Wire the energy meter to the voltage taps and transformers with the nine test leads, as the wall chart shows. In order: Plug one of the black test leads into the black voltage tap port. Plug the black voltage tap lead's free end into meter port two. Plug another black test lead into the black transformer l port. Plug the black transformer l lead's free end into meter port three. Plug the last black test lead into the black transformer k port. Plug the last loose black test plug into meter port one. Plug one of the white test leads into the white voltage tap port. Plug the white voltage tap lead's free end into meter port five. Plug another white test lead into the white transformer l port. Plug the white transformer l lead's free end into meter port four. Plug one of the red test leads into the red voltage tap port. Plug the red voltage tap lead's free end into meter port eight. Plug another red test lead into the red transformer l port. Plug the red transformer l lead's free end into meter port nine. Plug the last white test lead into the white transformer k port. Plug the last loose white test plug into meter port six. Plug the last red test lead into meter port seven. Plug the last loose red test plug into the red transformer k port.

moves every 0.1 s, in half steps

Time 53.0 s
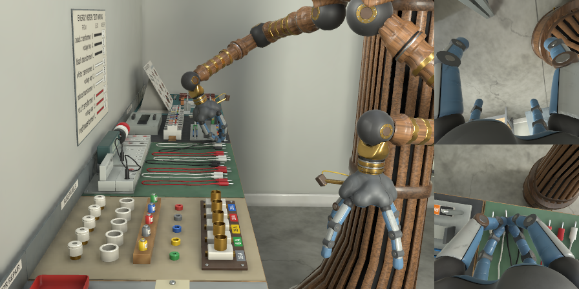C514 R507627787546588509453533418009t500488676i512500677m503517677r483498678e552517831 L592625526500600500452500588195t500610679i610500679m500390679r390500679e686561571

R502512508
hold
hold
R500498500
hold
hold
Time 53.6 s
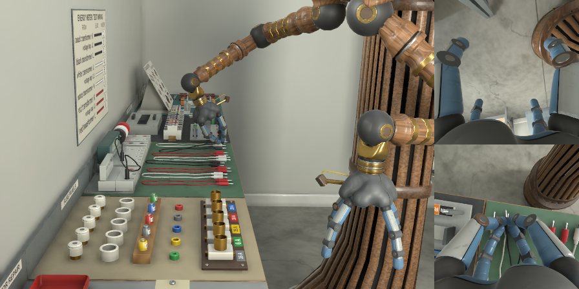C514 R507629788546588510453533418009t500488676i512500677m503517677r483498678e552518831 L592625525500600500452500588195t500610679i610500679m500390679r390500679e686561571

R498500499501500489500i497500498m497495498
R497502498505500478500t500498500i500500499m497497498r504502498
R493506496506500473500t500494502i505500501m497501500r500502500
R492506498506500473500t500492502i508499502m497504501r497503501
R495510497504500480500t500493502i508500502r496504501
